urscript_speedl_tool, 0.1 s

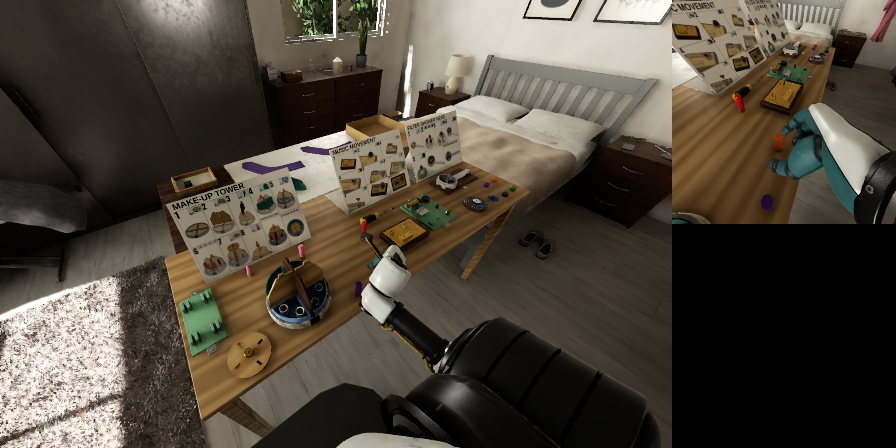R 130 610 481, -33 83 44, 77 -3 64, 26, tips 15 18 125, 15 75 125, 6 43 74, -10 41 66, -21 39 60. Base. Head -34 43. Camera 741, 0 68 73, 100 0 0

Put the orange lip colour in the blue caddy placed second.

speedl(in_tool([-0.009, 0.053, -0.001, -0.31, 0.05, 0.58]), a=5)
rq_move(186)
set_thumb([0.000, 0.000, 0.000])
set_index([0.000, 0.000, 0.000])
set_middle([0.000, 0.000, 0.000])
set_ring([0.000, 0.000, 0.000])
set_little([0.000, 0.000, 0.000])
set_base([0.000, 0.000, 0.00])
set_head([0.00, 0.00])
